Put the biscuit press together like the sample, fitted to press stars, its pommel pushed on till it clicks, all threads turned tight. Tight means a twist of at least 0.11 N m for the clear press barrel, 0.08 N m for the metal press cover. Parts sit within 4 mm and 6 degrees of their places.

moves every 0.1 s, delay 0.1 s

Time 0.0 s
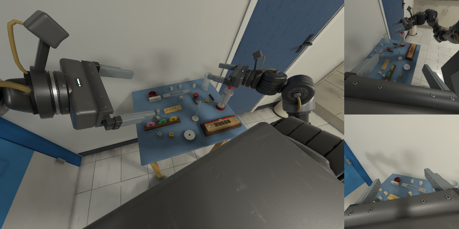C553 R545577367421515560561502579110e622610288 L479548295568550554549525416110e371518258

hold
R500497500 L500497500
R500491500e500491500 L500491500e500491500
R500483500e500483500 L500483500e500483500
R500475499e501476501 L500475499e500476499
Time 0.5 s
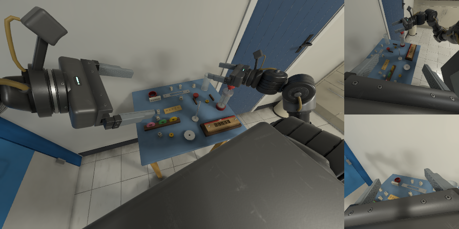C553 R545576367421515560561502579110e622610288 L479547296568550554549525416110e371518257

R500474499e502475502 L500474499e500476499
R500475499e501476502 L500475500e500476499
R500477500e500477501 L500477500e500477500
R500479500e499479499 L499479500e500479500
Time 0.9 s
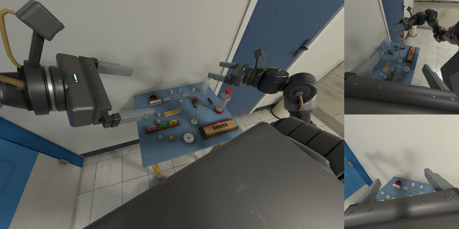C553 R545575367421515560561502579110e623609289 L479546295568550554549525416110e371517257

R500478500e500478499 L499479500e500479500
R500480500e499480498 L500481500e500480501
R499487500e497485497 L500487500e500484502
R500495500 Le500493502
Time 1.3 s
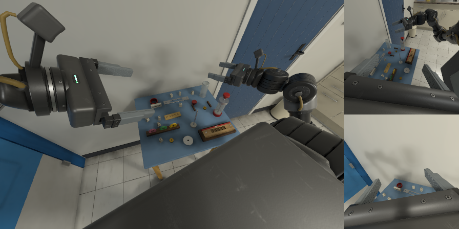C553 R545576367421515560561502579110e622610289 L479547296568550554549525416110e371518258

hold
L500500500
hold
hold
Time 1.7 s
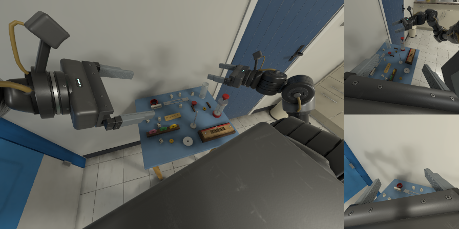C553 R545577367421515560561503579110e622610288 L479548296568550554549525416110e371518258

R494504501498500499500
R487511504496501497500
R476522509493502495500
R466531513490503493468
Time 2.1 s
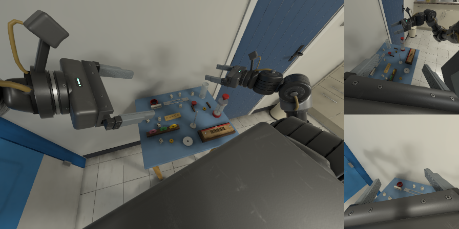C553 R540581369423520560562504578110e622609292 L479547296568550554549525416110e371518258

R459538516487503491500
R455542517486504490500
R454543517486505490500e477485552
R454543516486506490500e465492554
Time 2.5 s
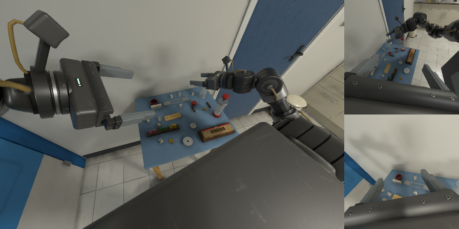C553 R523597375430540558567510574079e616603309 L479548296568550554549525416110e371518258

R455543516486506489500e454496554
R455542516486506489500e451493551
R454542516486506489500e450487549
R454542516487507489500e450480547
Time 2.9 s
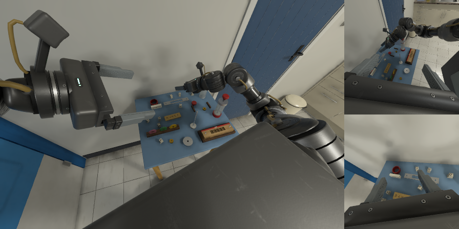C553 R505615381442561554575513565078e598601329 L479548296568550554549525416110e371518258

R455542516487507489500e448478543
R455541516488508489500e442480538
R455541516488508489500e436483532
R455541516488508488500e429491524
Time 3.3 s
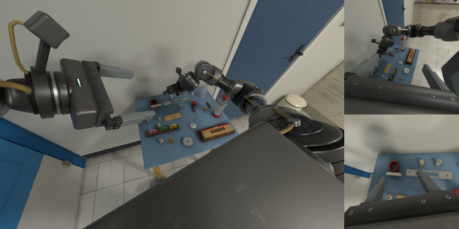C553 R487632388458577548583511555078e575593344 L479548296568550554549525416110e371518258

R456541516489509488500e424496515
R455541514489509489500
R458538513490509489500
R462534512491508490500
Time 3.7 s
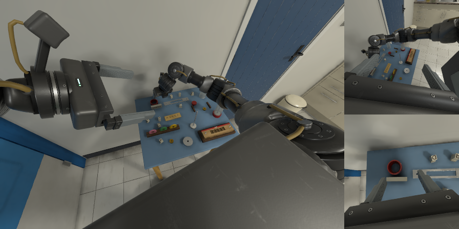C553 R471648394476589540590505544078e546591348 L479548296568550554549525416110e371518258

R471526508494506492500
R481517505496504495500
R490508502
hold
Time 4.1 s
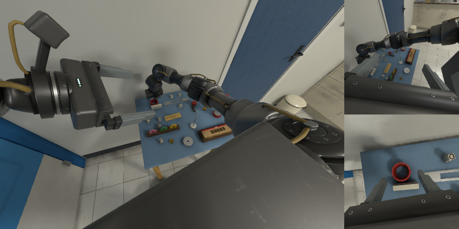C553 R462655397486593535593500538078e528588346 L479548296568550554549525416110e372518258

hold
hold
hold
hold
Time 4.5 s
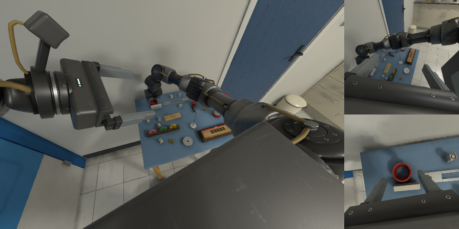C553 R462656397486593535593500538078e528588346 L479548296568550554549525416110e371518258

hold
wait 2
R499508501
R499517502
R498525503
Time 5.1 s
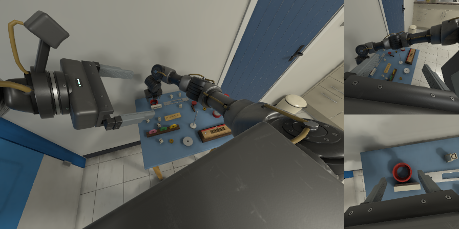C553 R461657397486593535593500538078e527589345 L479548296568550554549525416110e371518258

R498527505
R497524506
R498518506
R499509504
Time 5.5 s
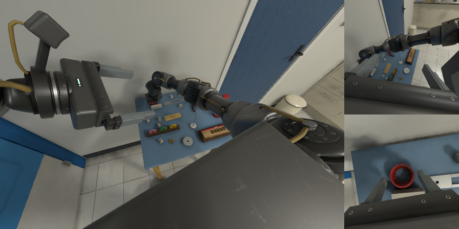C553 R461667399486593535593500538078e523591343 L479548296568550554549525416110e371518258

hold
R500500500
hold
hold
hold
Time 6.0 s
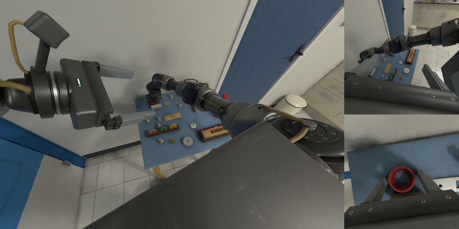C553 R460669400486593535593500538078e523591343 L479548296568550554549525416110e371518258

R500500500500500500494
hold
hold
R500499500500500500494
hold
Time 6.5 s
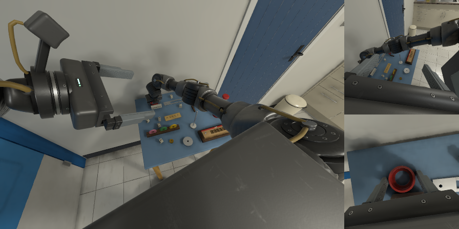C553 R460669400486593535593500538066e523591343 L479548296568550554549525416110e371518258

R500500500500500500494
hold
R500500499500500500494
hold
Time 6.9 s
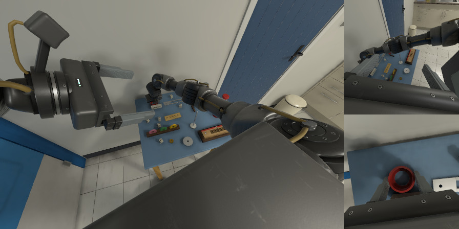C553 R460669400486593535593500538060e523591343 L479548296568550554549525416110e371518258

hold
R501500500500500500504
hold
R500499500
R499493500
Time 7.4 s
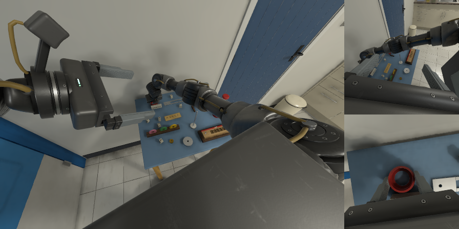C553 R461669400486593535593500538059e523592343 L479548296568550554549525416110e371518258

R499483500500501500500
R500468500500504500500
R503457498499509500500
R516454492498516499500
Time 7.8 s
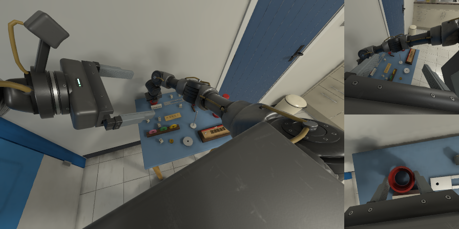C553 R460661400487593535594500535059e524588345 L479548296568550554549525416110e371518258

R529459487498521499500
R533474487499518500500e518489510
R530487488499514500500e521477514
R529497488499511499500e521471515
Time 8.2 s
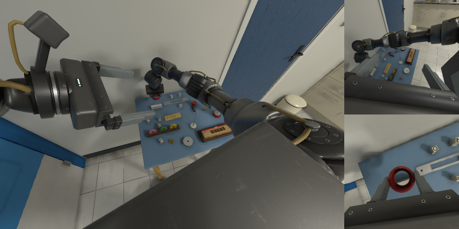C553 R470647396495593536599501512059e531582349 L479548296568550554549525416110e371518258

R528499488499510499500e520471513
R533502485499512499500e522477510
R544507480499517499500e528479509
R550517477500522499500e527483507
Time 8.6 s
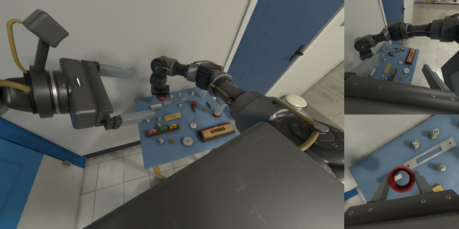C553 R482647390501593536600500496059e541573354 L479548296568550554549525416110e371518258

R543530481501523500500e514492503
R529535488501520500500e500499500
R514530494501514499500e492501499
R504519498501508499500e490501499
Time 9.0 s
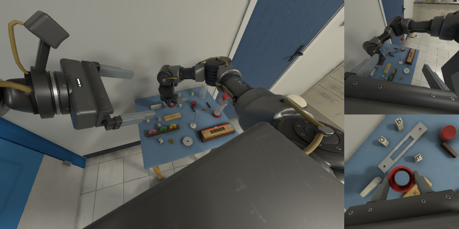C553 R497658384512593536595500468059e543571355 L479548296568550554549525416110e371518258

R500508499500503500500e494499500
hold
hold
hold
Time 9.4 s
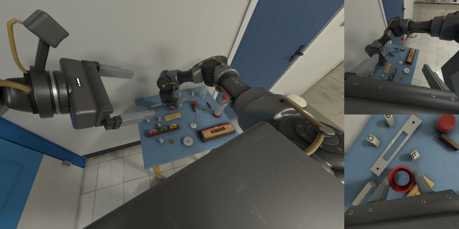C553 R498661384514593535593500463059e542570355 L479547296568550554549525416110e371518258

hold
hold
R500508500e496502499
R501516500e494502499
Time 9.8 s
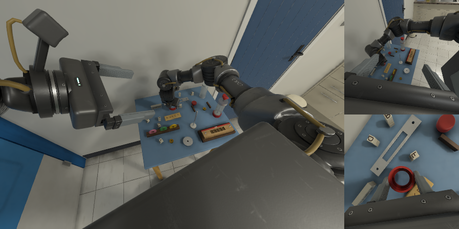C553 R498661384514593535593500463059e542570354 L479547296568550554549525416110e371518258

R501518500e494505498
R500514501e497506498
R500509500e499504499
R500506499500500500514
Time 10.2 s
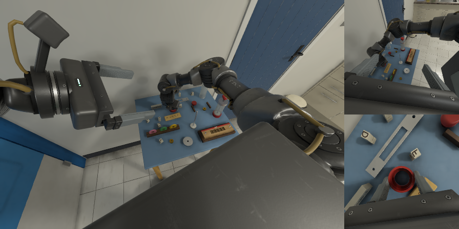C553 R498668384514593535593500463059e540573354 L479548296568550554549525416110e371518258

R500503499
hold
hold
hold
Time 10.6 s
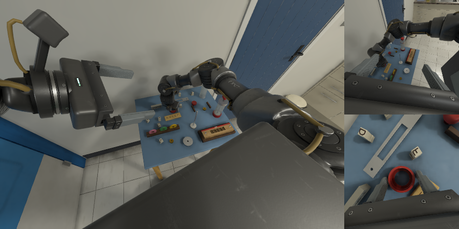C553 R498669384514593535593500463073e540573354 L479547296568550554549525416110e371518258

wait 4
R501499500
hold
hold
hold
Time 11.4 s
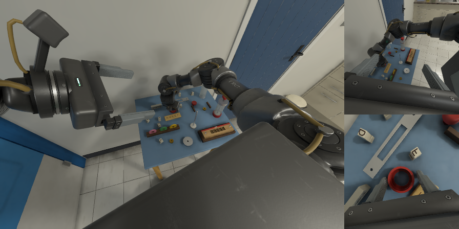C553 R498669384514593535593500463073e540573354 L479547296568550554549525416110e371518258

R500494500
R500486499
R500473494500497500500
R500465485500493500500e507469506
R501464470500487500500e510459507
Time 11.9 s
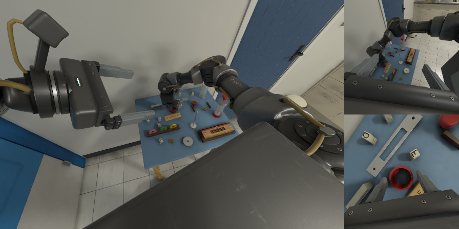C553 R498662382513593536594500466073e542566355 L479547296568550554549525416110e371518258

R502469456499482500500e507457505
R504479445499479500500e506467504
R505488441500478500494e500480501
R505495440501478500500e492491500
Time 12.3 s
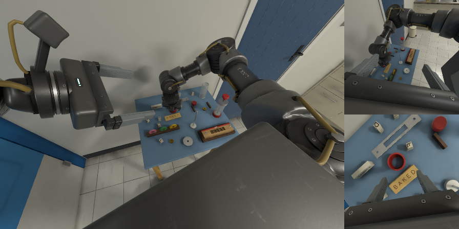C553 R499651365503593538599501490073e544553357 L479548296568550554549525416110e371518258

R504498440501478500494e479492499
R503500443501480500494e469495496
R502500449502482499494e457497493
R502500462502487499495e457496491
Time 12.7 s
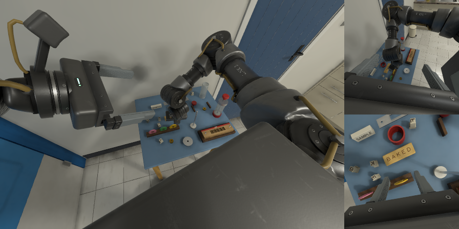C553 R501649342492592539598501518059e533550355 L479547296568550554549525416110e371518258

R501500475501491500500e468496493
R501501488500496500500
hold
hold
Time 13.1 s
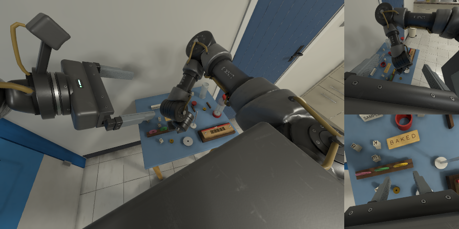C553 R502650333488591539596500529056e524550353 L479548296568550554549525416110e371518258

hold
hold
R497509505
R496519511
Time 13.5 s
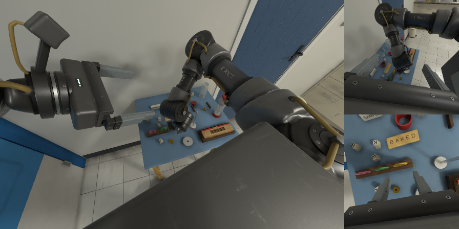C553 R502650333488591539596500529056e525551353 L479548296568550554549525416110e371518258

R496527516
R496529517
R496526513e521526502
R497521510e522526501
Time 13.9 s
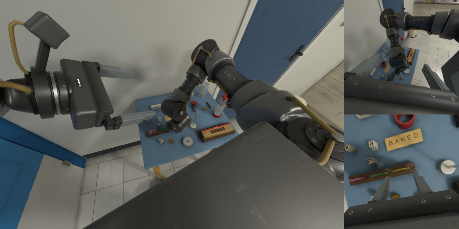C553 R500661339488591539596500529056e534561354 L479548295568550554549525416110e371518258

R498512505e515518500
Re507509499
hold
hold
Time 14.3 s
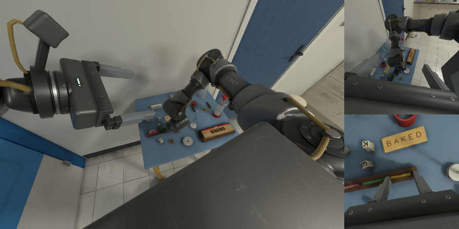C553 R499665341488591539596500529056e538565355 L479547296568550554549525416110e371518258

hold
R500499500500500500497
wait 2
R500500499500500500497
hold
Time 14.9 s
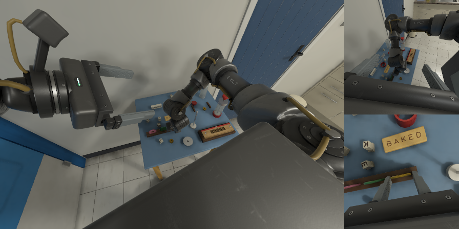C553 R499665341488591539596500529051e538565355 L479547296568550554549525416110e371518258

R500500500500500500497
hold
R500500500500500500497
hold
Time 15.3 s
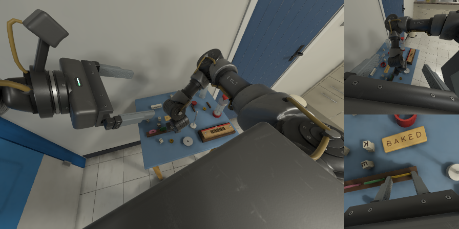C553 R499665341488591539596500529048e538565355 L479547296568550554549525416110e371518258

R500500500500500500497
R500500500500500500497
R500500500500500500497
R500496500
R500489500500500500497
R500477499499503503500
R499464499497509508500
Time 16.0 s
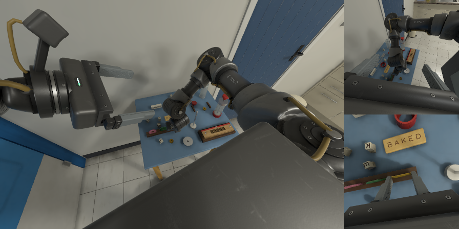C553 R499660341488591539596501528048e538562355 L479547296568550554549525416110e371518258

R500462505494518515500
R502471516489527523500
R505484529485534529500
R508492539482537532500e606511484
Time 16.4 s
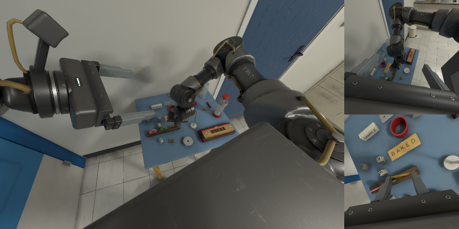C553 R500649346474591533595530493048e563556357 L479547296568549554549525416110e372518258

R509496546479538532500
R509496548477537531500
R508497548474536530500
R507499546472535530500
